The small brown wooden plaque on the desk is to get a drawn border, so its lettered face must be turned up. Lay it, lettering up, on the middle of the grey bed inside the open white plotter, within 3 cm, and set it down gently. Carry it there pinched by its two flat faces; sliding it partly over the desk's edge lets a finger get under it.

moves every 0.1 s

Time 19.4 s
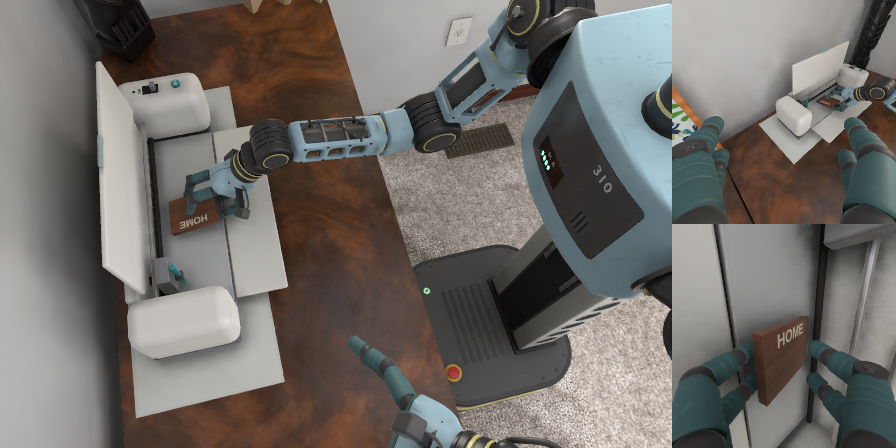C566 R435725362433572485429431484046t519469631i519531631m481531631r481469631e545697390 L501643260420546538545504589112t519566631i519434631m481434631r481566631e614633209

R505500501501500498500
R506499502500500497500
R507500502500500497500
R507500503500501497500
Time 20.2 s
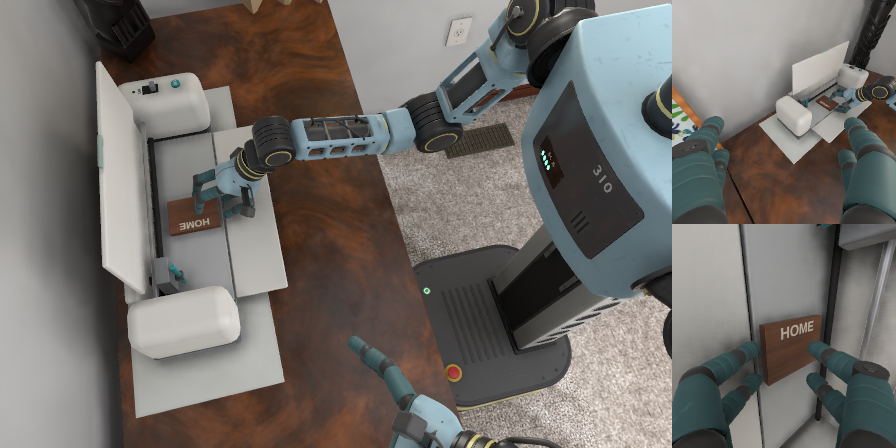C566 R440726363438577487425436483046t519469631i519531631m481531631r481469631e547697390 L501643260420546538545504589112t519566631i519434631m481434631r481566631e614633209

R513493504500500499500
R520483506
R527472507
R530464508
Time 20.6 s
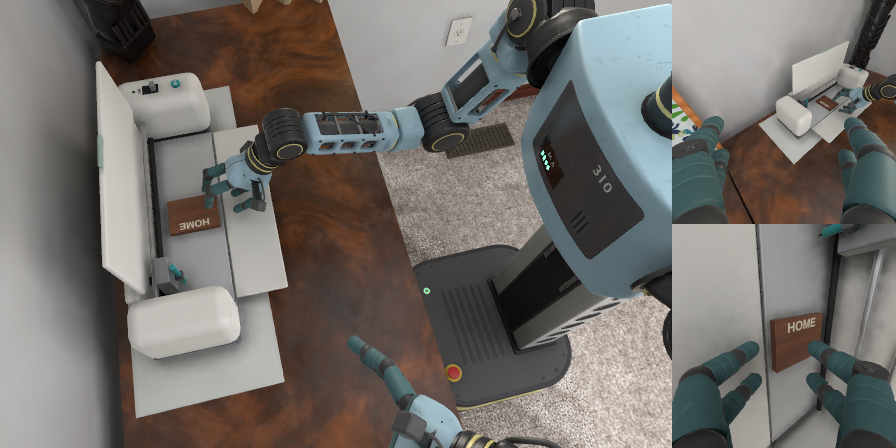C566 R446720364438577487424437483046t519469631i519531631m481531631r481469631e551699392 L501643260420546538545504589112t519566631i519434631m481434631r481566631e614633209

R530460508
R526463507
R522468506
R516477505
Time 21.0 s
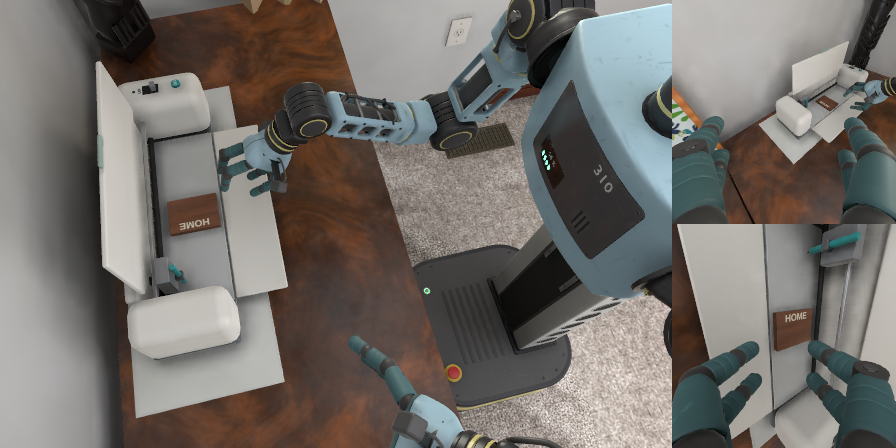C566 R456707366438577486424437483046t519469631i519531631m481531631r481469631e554701394 L501643260420546538545504589112t519566631i519434631m481434631r481566631e614633209

R511484504
hold
hold
R501499501
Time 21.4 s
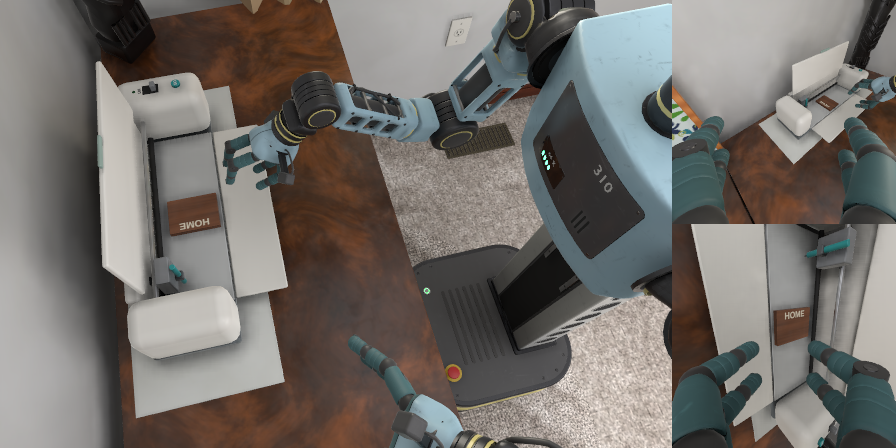C566 R458703367438578487424437483046t519469631i519531631m481531631r481469631e554701394 L501643260420546538545504589112t519566631i519434631m481434631r481566631e614634209

hold
hold
hold
hold
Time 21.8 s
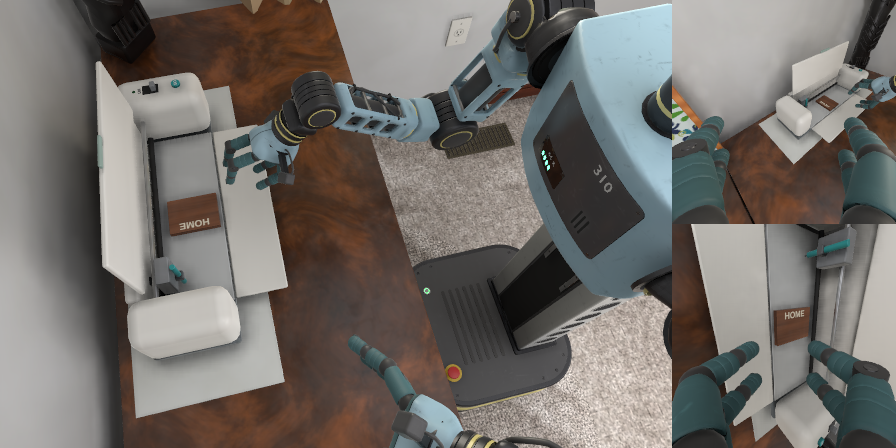C566 R459703367438578487424437483046t519469631i519531631m481531631r481469631e554701394 L501643260420546538545504589112t519566631i519434631m481434631r481566631e614633209

hold
hold
hold
hold
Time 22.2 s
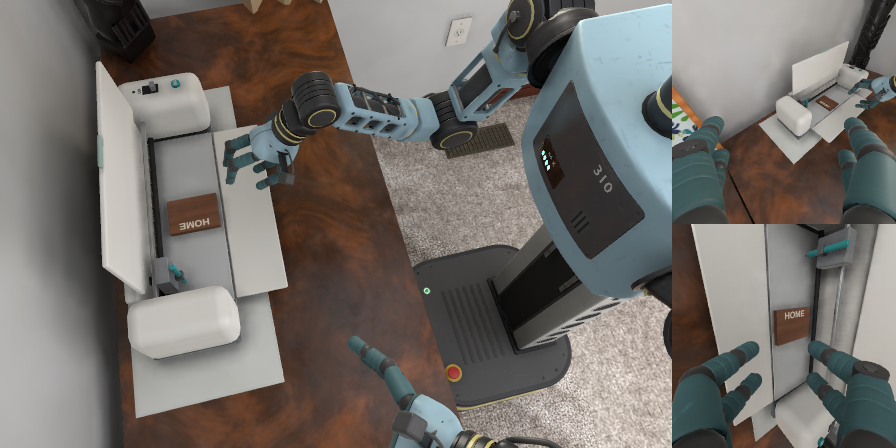C566 R459703367438578487424437483046t519469631i519531631m481531631r481469631e554701394 L501643260420546538545504589112t519566631i519434631m481434631r481566631e614633209

done
